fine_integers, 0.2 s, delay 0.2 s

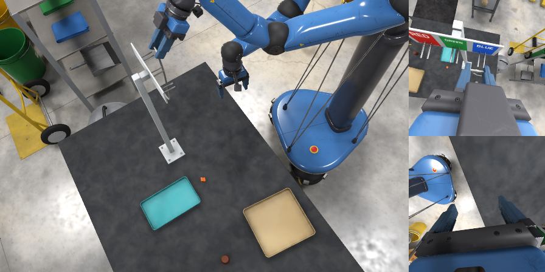R 527 49 981, 2 5 -100, 99 14 2, 94. L 758 100 1383, 61 18 -77, 28 -96 0, 29. Camera 707 766 2155, -2 -43 -90, -97 24 -10
52693,4921,98119,-20511,-23528,-776,9400,75752,10044,138325,-28379,-4049,-10282,2912

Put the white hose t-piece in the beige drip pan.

52674,4974,98122,-20516,-23534,-777,9400,70972,13797,138074,-27865,-4037,-11185,2445
